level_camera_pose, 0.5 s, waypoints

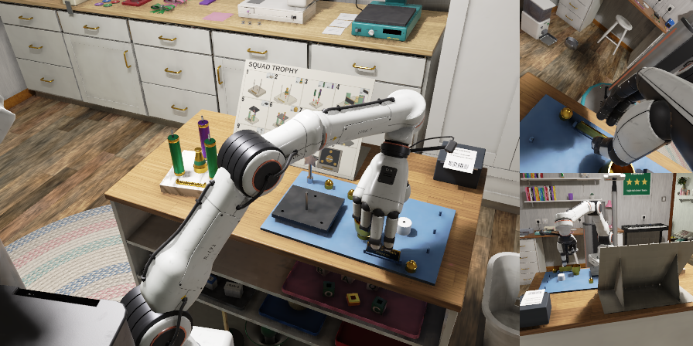R 258 792 801, 1 100 0, -46 0 -89, 30, tips 21 41 177, 33 92 178, 9 92 178, -14 57 94, -30 55 85. Base. Camera 1650, -3 59 80, 100 5 0
R564698450501600500454500411030t500500500i500500500m500500500r500500500l500500500 B500500500

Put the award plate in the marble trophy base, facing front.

R564701450501600500455500411024t500505500i500497500m500496500
